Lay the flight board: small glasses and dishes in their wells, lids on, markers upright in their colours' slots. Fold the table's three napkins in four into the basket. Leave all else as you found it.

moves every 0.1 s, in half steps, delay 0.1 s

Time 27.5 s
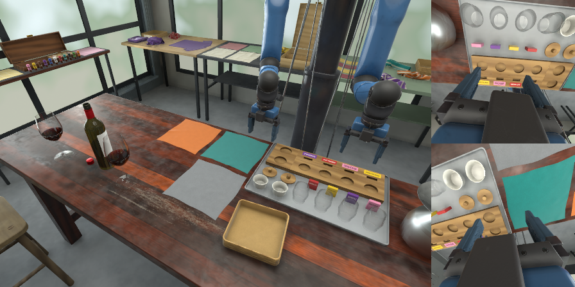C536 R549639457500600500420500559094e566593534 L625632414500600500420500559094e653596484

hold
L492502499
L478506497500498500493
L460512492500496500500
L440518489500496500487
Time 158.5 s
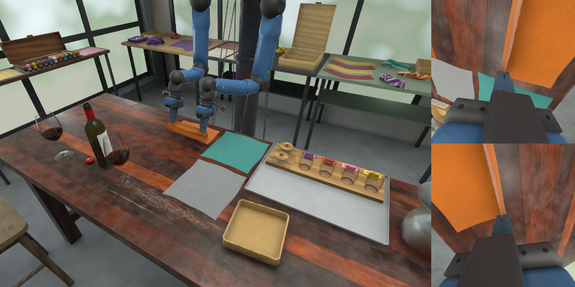C536 R444665531483595473450468420002e479624622 L485665506484595472550532580002e562624563

R515510527483500510500 L517510527486500511500
R516514525484500509500 L516514525484500509500
R515518524484500509500 L513518525484500509500
R514518522484500509500 L512518523484502509500
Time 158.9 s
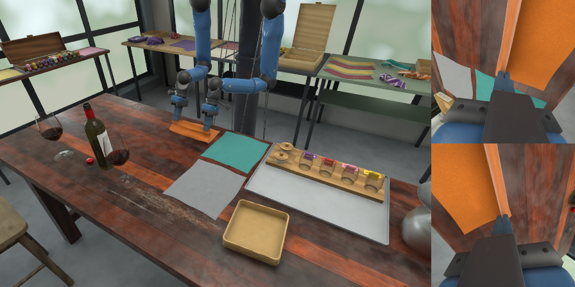C536 R447667537476589461453454425002e483624636 L489667511477589461547545576002e574624569

R513518521489500506500 L511518519490502507500
R510516517492500503500 L510518517494500505500
R508518514 L511518514
R508518514497500502500 L508518514497500502500
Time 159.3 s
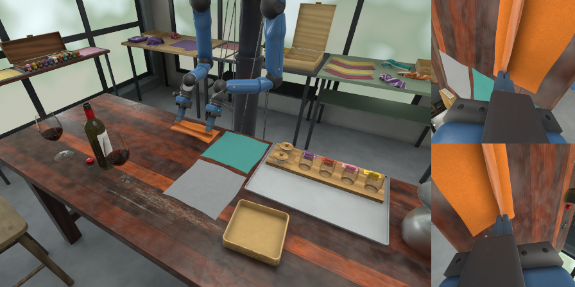C536 R450671542472584453455446429002e486623647 L492671516472584454545554571002e582623572

R508520514 L508520514
R508520514497500502500 L507518512497500502500
R507518512 L507516510
R507514510497500502500 L507516510498500501500
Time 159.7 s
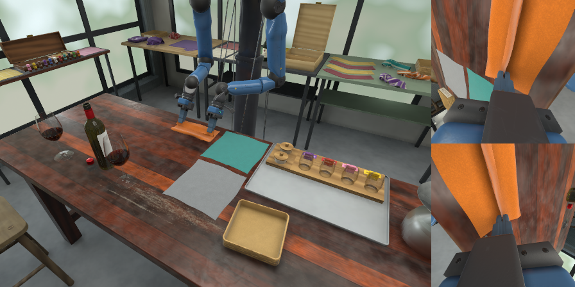C536 R452676545471582452456443430002e486622651 L493675519471583452544556570002e586622573

R504508505 L505510506
hold
L500500500
hold
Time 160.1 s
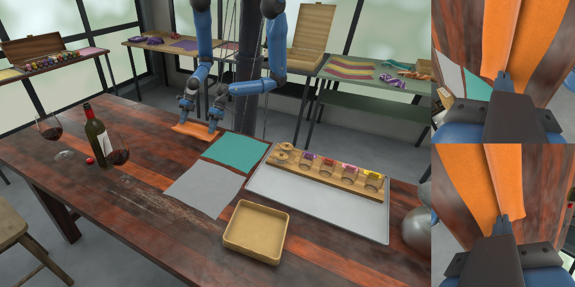C536 R453678546470582451456442431002e486622653 L494678520470582451544557570002e588622573

R500500500500500500510 L500498500500500500510
R498496497500500500507 L498494497500500500507
R495492494500500500516 L495492494500500500516
R495494494 L494492492
R497494492500500500515 L495492494500500500521
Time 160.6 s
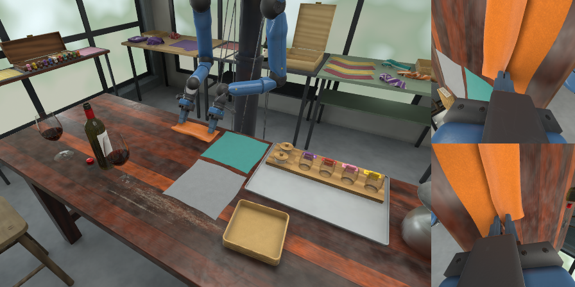C536 R452677545470582451456442431012e486622652 L494677520470582451544557570006e587622573

R497494492 L497494492
R495494494500500500513 L497494492500500500524
R495494494 L497494492
R495496494 L495494494
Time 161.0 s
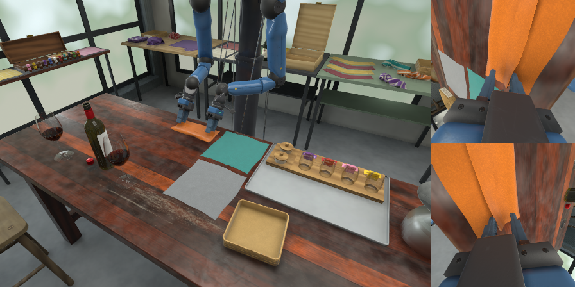C536 R451675544470581450457442431035e486622651 L493675518470582451544557570036e586623573

hold
hold
hold
R501502502512500493503 L501504502510500493503
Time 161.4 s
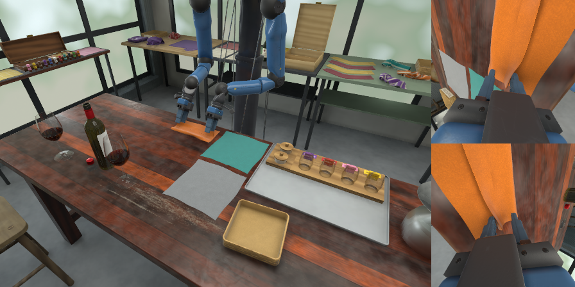C536 R450675543470582451456442431035e486622650 L492674517470582451544557570036e585623573

R502506503522500486506 L504508505522500486506
R500508503525500484500 L502508503525500484500
R500508503527500483509 L501506504525500484508
R501506504528500484500 L502506506527500483500
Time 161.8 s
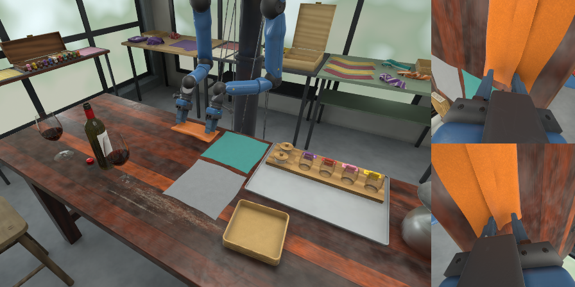C536 R451676544477589462452455424039e485624643 L493676518477590462548544576042e579624571

R502508506528500484503 L502506506527500483503
R502506506527500483500 L503506508527500485500
R502506506525500484500 L503504508527500485500
R502504506525500484500 L505504506527500483500
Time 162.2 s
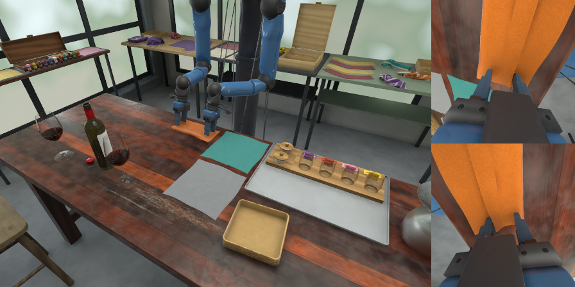C536 R451677545489598482448478417047e482624631 L493677519489598482552522583047e570624568

R502502506525500484503 L503502508525500484500
R504500509517500490500 L506500511517500490500
R508500514509500496500 L508500514508498494503
R511500519 L510502517
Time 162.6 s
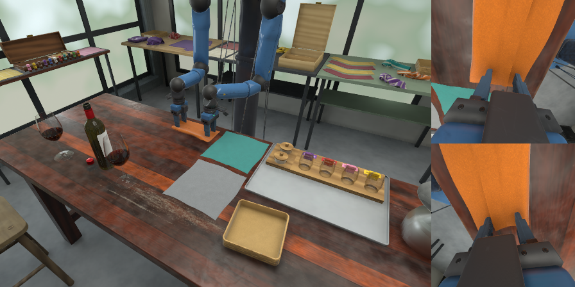C536 R452678546499600498447498415050e479624622 L494678521499600499553501585047e563624563

R514500519 L513500521500500500500
R513500518 L511498519
R510500517 L510500517
R510500517 L511502519
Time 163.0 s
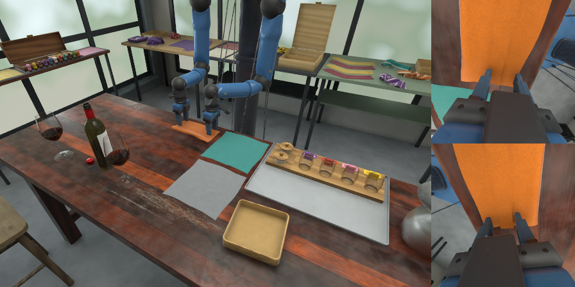C536 R454678550500600500447500415050e480624626 L496678525500600500553500585050e565624565

R510498517 L510500517
R511500519 L511498519
R511500519 L511498519
R511500519 L511500519
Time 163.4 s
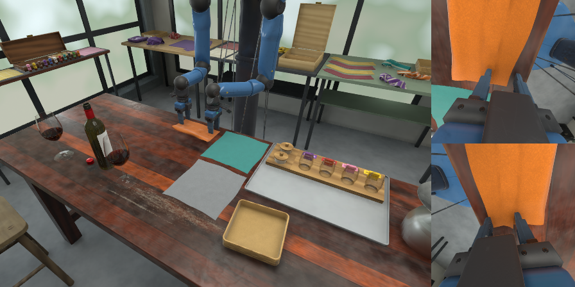C536 R456678554500600500447500415050e481624630 L499678529500600500553500585050e569624567

R511500519 L511502519
R511500519 L511500519
R511500519 L510498517
R510498517 L511500519
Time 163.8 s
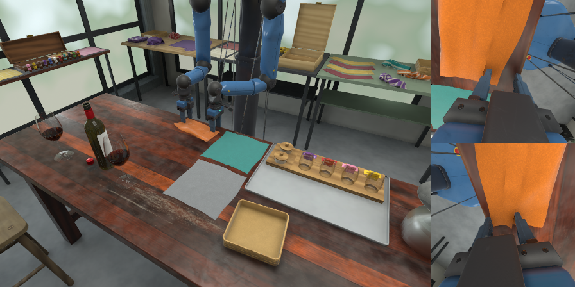C536 R459678558500600500447500415050e483624635 L501678533500600500553500585050e573624569

R511500519 L511500519
R511500519 L510500517
R511500514 L509500516
R507500510 L507500510
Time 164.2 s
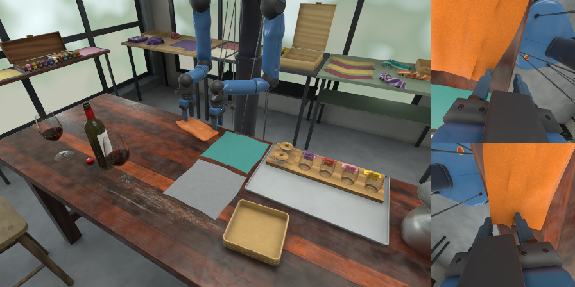C536 R461678562500600500447500415050e484624639 L504678537500600500553500585050e576624570

L502500503
hold
hold
R499490498500500500496 L499486498500500500496
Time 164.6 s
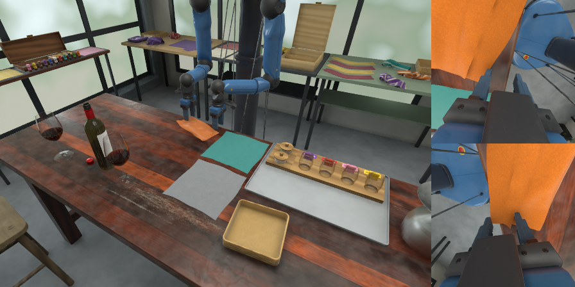C536 R462678564500600500447500415050e484624640 L504678538500600500553500585050e577624571

R498478497500500500490 L498474497500500500488
R496470495 L492468493500502500500
R497470492500502500482 L485468486500504500480
R498478487500510500500 L471478477500510500500
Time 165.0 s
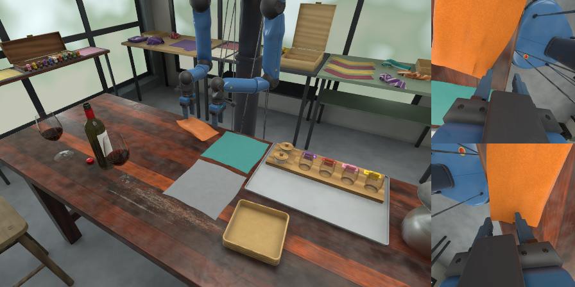C536 R462674563500600500447500415050e484624639 L504673538500600500553500585038e576624570

R497490482500520500482 L463492470500516500492
R495496476500526500500 L459500468500516500500
R495500474500528500492 L459500468500516500492
R498500474500528500500 L459500468500516500500
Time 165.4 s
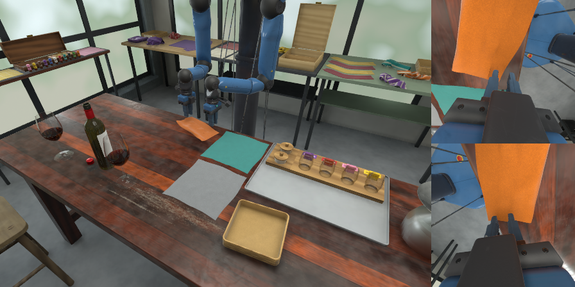C536 R461671559499600500436499423023e483624635 L496671532500600500561500579022e567624566

R498500474500528500493 L459500468500516500494
R498502477500530500500 L459500468500516500500
R497504480500528500500 L460502470500514500500
R498510484500518500500 L471508477498512501500
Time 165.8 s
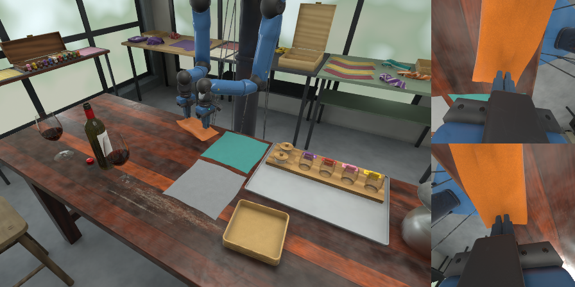C536 R461671553499600500421500439005e481624630 L487671524500600501571499571006e557624561

R499514488500508500500 L482512486498508501500
R499518496 L490516493
R500518500 L496520498500500500504
R501518502 L500520500500500500504
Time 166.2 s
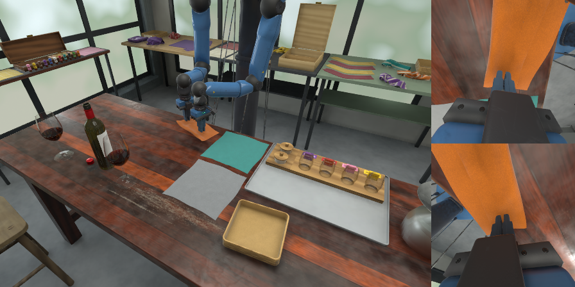C536 R460675551499600500416500446005e481624627 L482674521500600500575500566006e552623558

R501516502 L501518502500500500504
R500510500 L501512502500500500497
hold
hold
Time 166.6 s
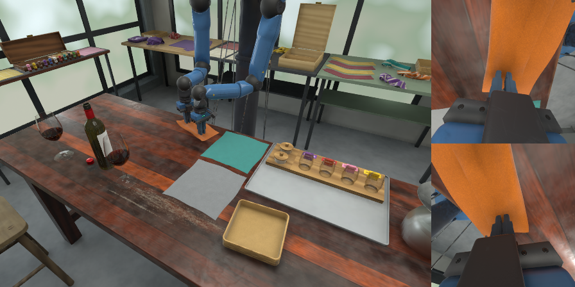C536 R460678551499600500416500446005e481624628 L482678521500600500575499566010e553623558

hold
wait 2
R497500500 L500500500
R495500496 L500502500
R495502496 L500504500
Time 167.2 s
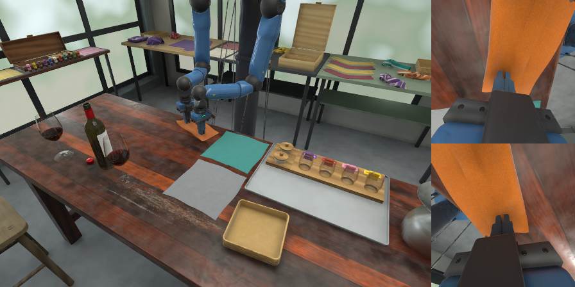C536 R460678551499600500416500446005e481624628 L482678521500600500575500566004e553623558

R496504498 L500504500
hold
R499500498 L500500500
hold
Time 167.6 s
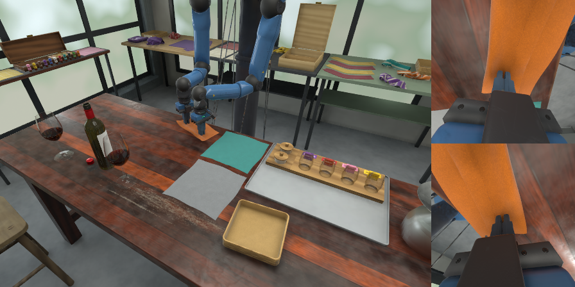C536 R459679550499600500416500446005e481624627 L482678521500600500575500566004e553623558

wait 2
L500502500
R500502500
L500502500
hold
